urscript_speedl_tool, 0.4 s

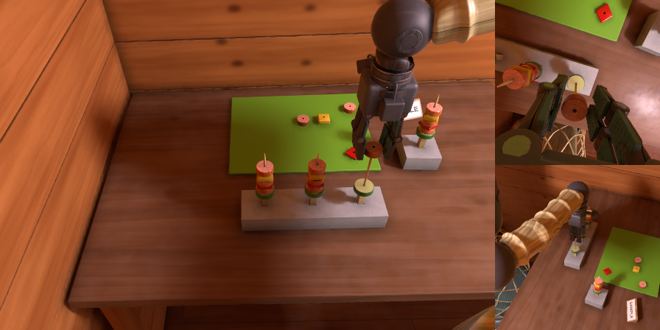R 212 529 558, 0 100 0, 100 0 0, 39. Base. Camera 725, -3 72 69, 100 4 0

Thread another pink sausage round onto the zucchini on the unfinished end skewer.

speedl(in_tool([-0.019, 0.000, -0.060, 0.00, 0.00, 0.00]), a=5)
rq_move(167)
set_base([0.000, 0.000, 0.000])
